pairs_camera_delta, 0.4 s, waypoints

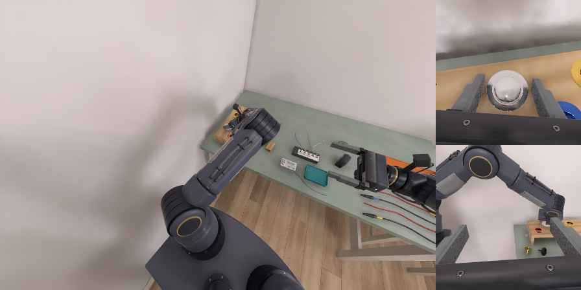R 373 45 466, -87 -34 36, 48 -73 48, 110. L 69 -131 925, -52 6 85, 68 -57 45, 63. Camera 721, 0 -62 -78

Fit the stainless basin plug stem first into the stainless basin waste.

R: position x=+0 y=+0 z=+0 rotation rx=+0.0 ry=+0.0 rz=+0.0 | L: position x=-1 y=-16 z=-49 rotation rx=-1.9 ry=+5.4 rz=-1.2 grip=+18
